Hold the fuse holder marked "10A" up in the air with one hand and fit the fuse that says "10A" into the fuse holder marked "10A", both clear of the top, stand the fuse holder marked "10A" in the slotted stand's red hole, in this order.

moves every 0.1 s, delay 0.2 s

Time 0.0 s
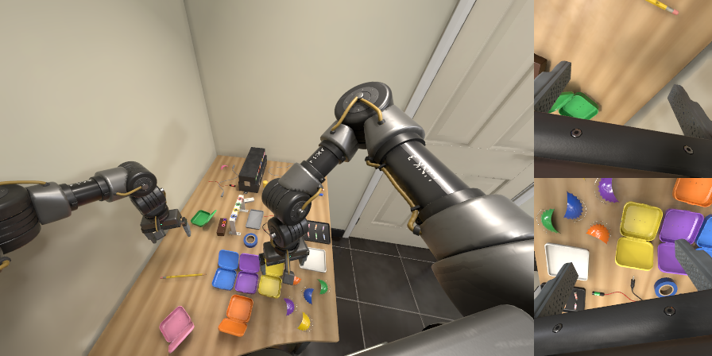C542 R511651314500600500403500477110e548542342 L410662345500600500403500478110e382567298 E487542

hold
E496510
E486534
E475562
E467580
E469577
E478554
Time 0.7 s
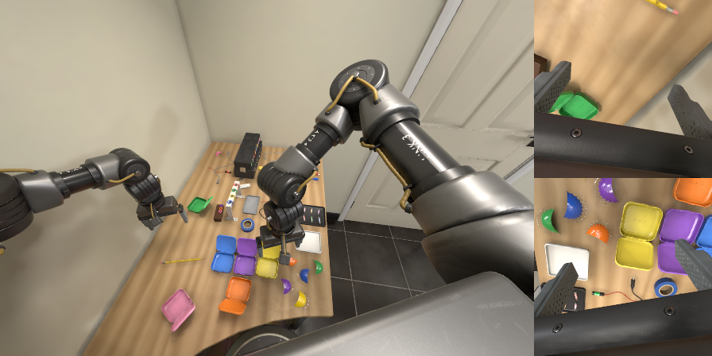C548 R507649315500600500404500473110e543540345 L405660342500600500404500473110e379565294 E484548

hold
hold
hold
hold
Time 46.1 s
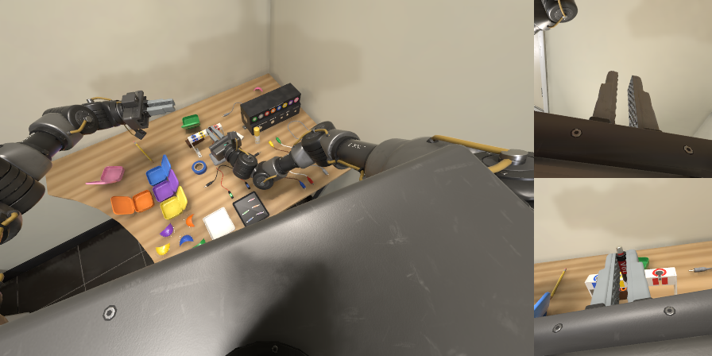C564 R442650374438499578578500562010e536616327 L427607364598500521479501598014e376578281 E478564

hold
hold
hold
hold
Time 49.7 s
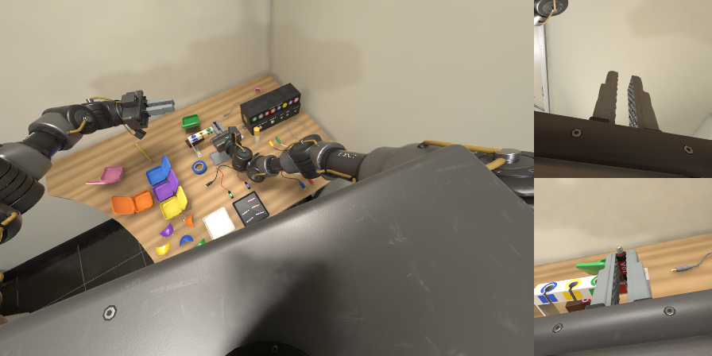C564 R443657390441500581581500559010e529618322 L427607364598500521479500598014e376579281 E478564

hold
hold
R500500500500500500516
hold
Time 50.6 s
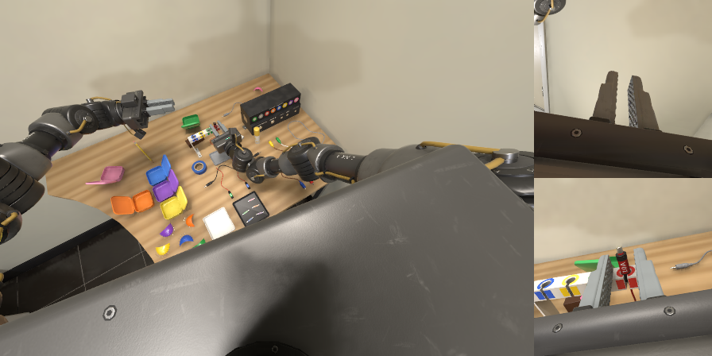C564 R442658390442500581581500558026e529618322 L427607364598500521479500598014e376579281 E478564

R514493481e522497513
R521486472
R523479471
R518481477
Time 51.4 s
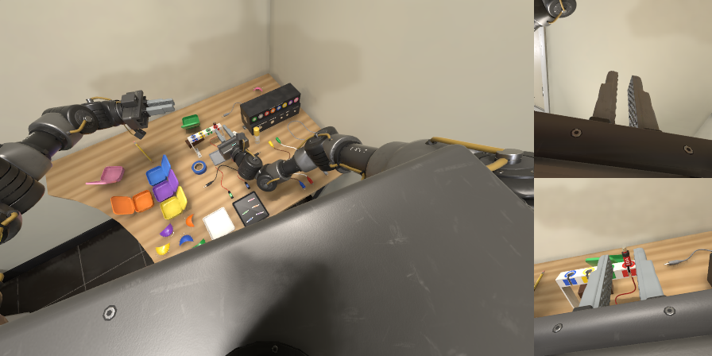C564 R451651378442501581581500558026e542616329 L427607364598500521479500598014e376579282 E478564

hold
hold
hold
R500500500
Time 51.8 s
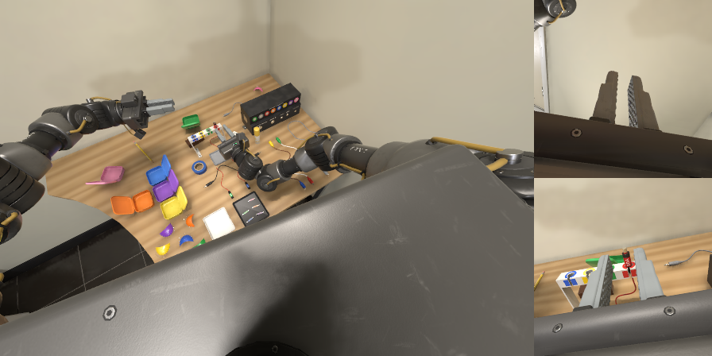C564 R451651378442500581581500558026e542616329 L427607364598500521479501598014e376579281 E478564

hold
hold
hold
hold
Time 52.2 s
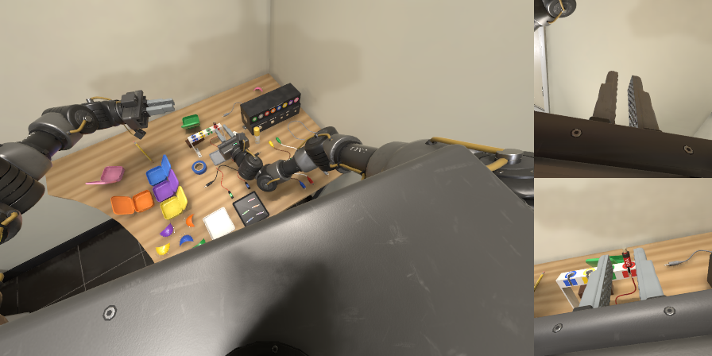C564 R451651378442500581581500558026e542616329 L427607364598500521479500598014e376579281 E478564

hold
hold
hold
hold
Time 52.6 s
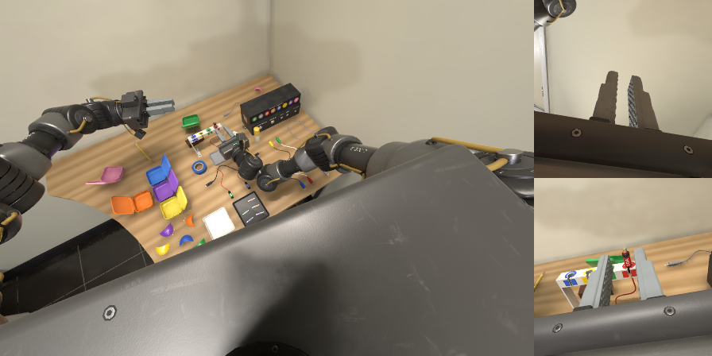C564 R451651378442500581581500558026e542616329 L427607364598500521479500598014e376579282 E478564

done
